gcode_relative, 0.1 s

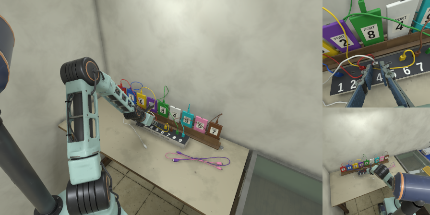R 559 285 70, 64 15 -75, 22 -98 -1, 23. Base. Camera -33 -328 865, 57 53 -62, 70 -71 3

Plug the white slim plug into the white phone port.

G91 G1 X-5.4 Y-1.2 Z6.1 A0.0 B0.0 C0.0 S19.9
